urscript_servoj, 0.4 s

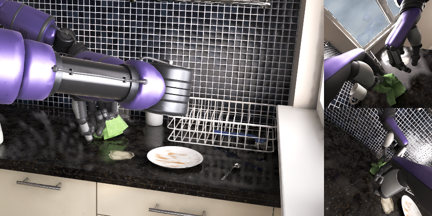R joints 80 1 -97 102 -148 67 -106, 608 284 66, 14 11 -98, 76 63 18, 23, tips 26 57 218, 41 106 219, 11 106 219, -17 71 115, -37 69 105. L joints -62 113 44 107 -29 21 110, 731 381 131, 19 -27 -94, -51 79 -33, 0, tips 26 -65 218, 42 -89 220, 12 -91 220, -18 -75 98, -39 -74 89. Torso joints 506. Camera -12 -1170 614, 52 81 -27, 85 -53 4
servoj([1.4026, 0.0096, -1.6868, 1.7782, -2.5879, 1.1768, -1.8552]) # right
rq_move(221) # right
set_thumb([0.026, 0.057, 0.218]) # right
set_index([0.041, 0.106, 0.219]) # right
set_middle([0.011, 0.106, 0.219]) # right
set_ring([-0.017, 0.071, 0.115]) # right
set_little([-0.037, 0.069, 0.105]) # right
servoj([-1.0828, 1.9666, 0.7631, 1.8610, -0.4983, 0.3727, 1.9253]) # left
rq_move(255) # left
set_thumb([0.026, -0.065, 0.218]) # left
set_index([0.042, -0.089, 0.220]) # left
set_middle([0.012, -0.091, 0.220]) # left
set_ring([-0.018, -0.075, 0.098]) # left
set_little([-0.039, -0.074, 0.089]) # left
set_torso([0.506])

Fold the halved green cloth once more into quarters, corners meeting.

servoj([1.4039, 0.0089, -1.6862, 1.7768, -2.5843, 1.1774, -1.8572]) # right
rq_move(220) # right
set_index([0.041, 0.107, 0.219]) # right
set_middle([0.011, 0.107, 0.219]) # right
servoj([-1.1325, 1.9446, 0.7246, 1.8378, 0.0975, 0.3814, 1.3038]) # left
set_thumb([0.028, -0.090, 0.210]) # left
set_index([0.038, -0.077, 0.215]) # left
set_middle([0.010, -0.079, 0.214]) # left
set_little([-0.038, -0.074, 0.089]) # left
